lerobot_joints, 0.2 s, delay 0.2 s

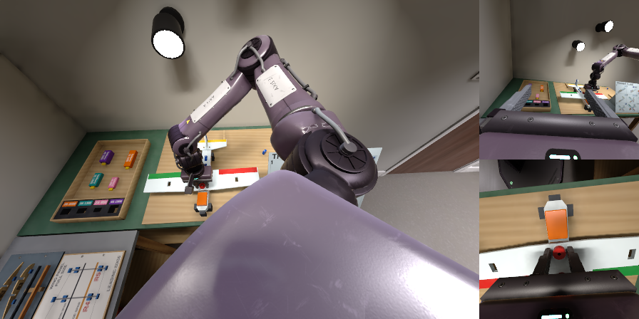R joints 97 43 -129 109 -56 -6 -157, 408 -205 99, 0 0 -100, 77 64 0, 32. L joints -33 67 44 93 -60 61 -136, 449 398 402, 48 -88 -7, -87 -48 11, 110. Torso joints 828. Base. Head -53 55. Camera 98 -56 728, 34 -46 -82, -80 -60 0
{"right_j1.pos": 97.1, "right_j2.pos": 42.8, "right_j3.pos": -129.0, "right_j4.pos": 109.3, "right_j5.pos": -55.9, "right_j6.pos": -6.1, "right_j7.pos": -156.6, "right_grip.pos": 29, "left_j1.pos": -32.9, "left_j2.pos": 66.7, "left_j3.pos": 44.3, "left_j4.pos": 93.2, "left_j5.pos": -59.6, "left_j6.pos": 60.7, "left_j7.pos": -136.0, "left_grip.pos": 100, "t1.pos": 827.7, "forward.pos": 0.0, "left.pos": 0.0, "turn_left.pos": 0.0, "pan.pos": -53.3, "tilt.pos": 54.9}

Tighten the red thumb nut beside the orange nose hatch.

{"right_j1.pos": 94.9, "right_j2.pos": 44.1, "right_j3.pos": -126.0, "right_j4.pos": 108.8, "right_j5.pos": -57.9, "right_j6.pos": -6.6, "right_j7.pos": -140.5, "right_grip.pos": 10, "left_j1.pos": -32.9, "left_j2.pos": 66.7, "left_j3.pos": 44.3, "left_j4.pos": 93.2, "left_j5.pos": -59.6, "left_j6.pos": 60.7, "left_j7.pos": -136.0, "left_grip.pos": 100, "t1.pos": 827.7, "forward.pos": -0.1, "left.pos": -0.1, "turn_left.pos": 0.0, "pan.pos": -53.2, "tilt.pos": 54.9}
